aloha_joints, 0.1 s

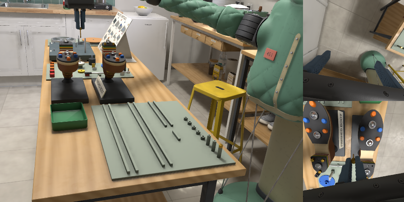R joints 113 57 -101 86 -78 98 -68, 829 -472 1097, -1 1 -100, 99 12 -1, 10. L joints 4 110 11 113 115 -95 26, 564 563 1156, 0 0 -100, 0 -100 0, 110. Torso joints 563. Base. Camera 1142 788 1306, -44 -81 -39, -89 45 7
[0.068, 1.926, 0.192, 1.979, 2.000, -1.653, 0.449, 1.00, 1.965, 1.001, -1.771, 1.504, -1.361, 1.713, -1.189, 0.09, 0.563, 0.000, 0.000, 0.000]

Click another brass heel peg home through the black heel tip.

[0.068, 1.927, 0.192, 1.978, 2.000, -1.653, 0.449, 1.00, 1.941, 1.006, -1.771, 1.421, -1.394, 1.706, -1.292, 0.00, 0.563, 0.000, 0.000, 0.000]
